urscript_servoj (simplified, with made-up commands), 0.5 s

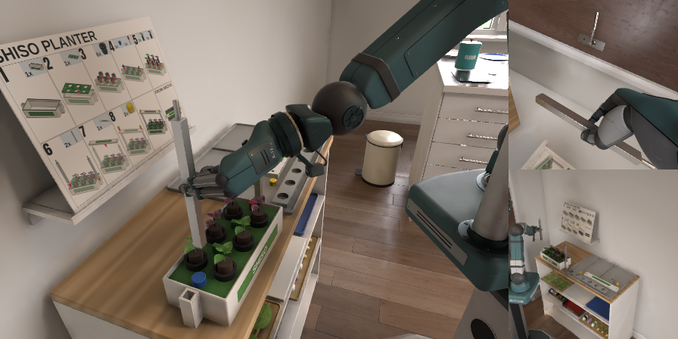R joints -98 17 109 -18 -77, 3 657 1176, 49 79 -37, -85 52 0, 4, tips 15 33 124, 16 60 126, 7 44 65. Torso joints 649. Base. Camera -422 635 1438, 85 -14 -51, -18 -98 -4
servoj([-1.7018, 0.2919, 1.9027, -0.3195, -1.3360])
rq_move(245)
set_thumb([0.015, 0.033, 0.124])
set_index([0.016, 0.060, 0.126])
set_middle([0.007, 0.044, 0.065])
set_torso([0.649])
set_base([0.000, 0.000, 0.0000])

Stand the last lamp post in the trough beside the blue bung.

servoj([-1.6988, 0.2921, 1.9047, -0.3218, -1.3368])
rq_move(255)
set_thumb([0.015, 0.040, 0.122])
set_index([0.016, 0.052, 0.124])
set_base([0.000, 0.000, 0.0227])
